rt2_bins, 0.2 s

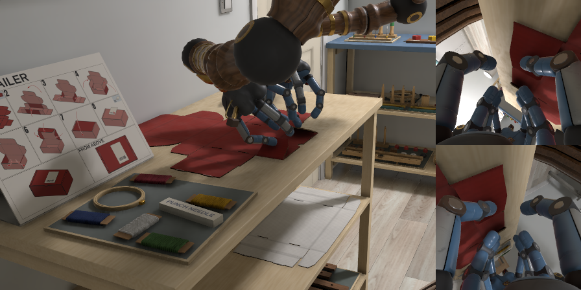R 453 -56 66, -49 51 -71, -39 60 70, 59, tips 0 -39 179, 39 0 179, 0 39 179, -39 0 179. L 455 61 65, -51 -49 -71, 41 59 -70, 59, tips 0 39 179, 39 0 179, 0 -39 179, -39 0 179. Base. Camera -83 1254 485, 49 -81 -33, -86 -51 -5

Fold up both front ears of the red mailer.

0 128 112 142 128 128 128 176 128 128 128 128 128 128 128 128 128 128 128 128 128 144 142 128 128 128 176 128 128 128 128 128 128 128 128 128 128 128 128 128 128 128
